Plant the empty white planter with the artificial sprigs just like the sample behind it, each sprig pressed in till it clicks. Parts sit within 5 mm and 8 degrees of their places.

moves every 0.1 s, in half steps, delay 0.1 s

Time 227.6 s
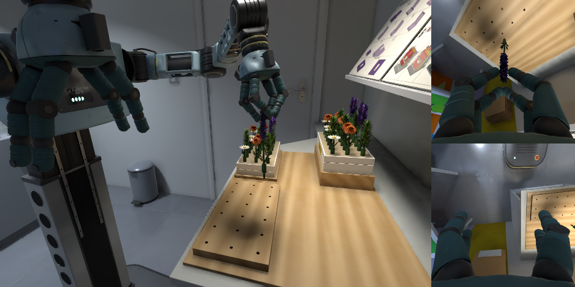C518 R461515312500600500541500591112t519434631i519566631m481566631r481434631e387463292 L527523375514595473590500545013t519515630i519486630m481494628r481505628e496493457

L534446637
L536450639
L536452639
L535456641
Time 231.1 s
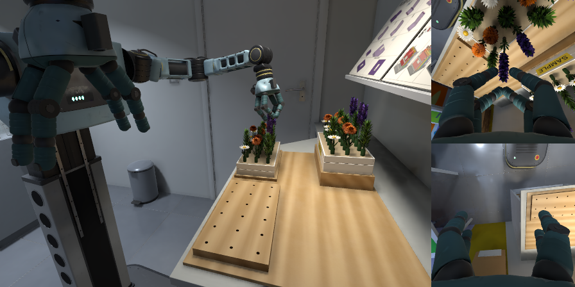C518 R462515313500600500541500591112t519434631i519566631m481566631r481434631e387462292 L547543449513596473590500544016t519517630i519484631m481494628r481505628e477499508

L498506500
hold
hold
hold
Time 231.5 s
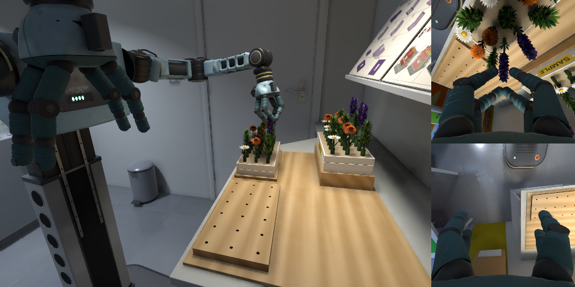C518 R462515313500600500541500591112t519434631i519566631m481566631r481434631e387462292 L547545449513595473590500544016t519517630i519484631m481494628r481505628e477499508

L496512499
L498524500
L498528500
L498522500
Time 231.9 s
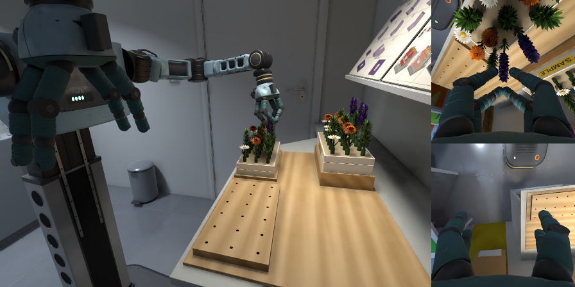C518 R462515313500600500541500591112t519434631i519566631m481566631r481434631e387462292 L547547449513595473590500544016t519517630i519484631m481494628r481505628e477500508

hold
L498512502
hold
hold
L498500502e502492500
